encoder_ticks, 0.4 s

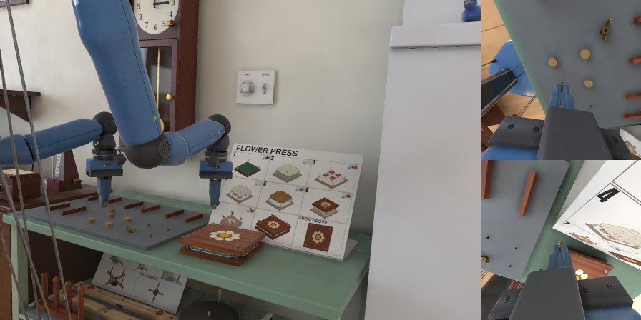R joints -3 19 85 0 -104 -35, 552 -191 839, 0 0 -100, 61 -79 0, 2. L joints -21 -3 111 -1 -109 87, 392 97 829, 0 1 -100, 91 -41 0, 2. Torso joints 687. Base. Camera -422 -801 1105, 87 47 -12, 48 -87 5
2013,2269,3012,2047,863,1654,2,1806,2019,3313,2042,812,3035,2,687,0,0,2048

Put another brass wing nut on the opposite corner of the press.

2018,2272,3008,2048,864,1299,0,1663,2112,3219,2050,816,3353,0,687,0,0,2048
